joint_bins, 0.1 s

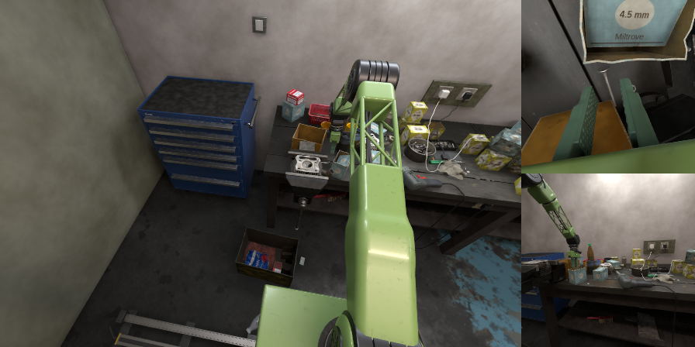R joints 1 70 70 -6 53 -80, 1005 -41 97, -22 -7 -97, -97 13 21, 29. Torso joints 878. Base. Camera 18 207 995, 64 11 -76, 17 -99 0

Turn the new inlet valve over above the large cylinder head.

128 128 128 128 128 128 71 128 128 128 128
